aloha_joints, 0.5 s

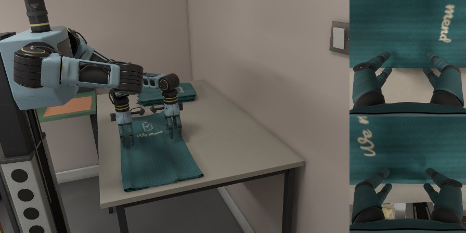R joints 75 -10 -114 91 -107 70 12, 271 115 46, 0 0 -100, 8 -100 0, 72, tips 19 -44 131, 19 44 131, -19 44 131, -19 -44 131. L joints 41 26 -57 87 47 -92 -39, 475 131 47, 0 0 -100, -8 100 0, 71, tips 19 44 131, 19 -44 131, -19 -44 131, -19 44 131. Torso joints 754. Base. Camera 374 -1155 643, 8 92 -38, 99 -12 -9
[0.709, 0.462, -0.993, 1.516, 0.818, -1.606, -0.682, 0.64, 0.019, 0.044, 0.131, 0.019, -0.044, 0.131, -0.019, -0.044, 0.131, -0.019, 0.044, 0.131, 1.301, -0.172, -1.990, 1.582, -1.864, 1.217, 0.218, 0.64, 0.019, -0.044, 0.131, 0.019, 0.044, 0.131, -0.019, 0.044, 0.131, -0.019, -0.044, 0.131, 0.754, 0.000, 0.000, 0.000]

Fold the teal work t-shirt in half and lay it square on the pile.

[0.689, 0.446, -1.009, 1.460, 0.797, -1.549, -0.702, 0.64, 0.019, 0.044, 0.131, 0.019, -0.044, 0.131, -0.019, -0.044, 0.131, -0.019, 0.045, 0.131, 1.258, -0.186, -2.028, 1.528, -1.891, 1.181, 0.204, 0.65, 0.019, -0.044, 0.131, 0.019, 0.045, 0.131, -0.019, 0.044, 0.131, -0.019, -0.045, 0.131, 0.754, 0.000, 0.000, 0.000]
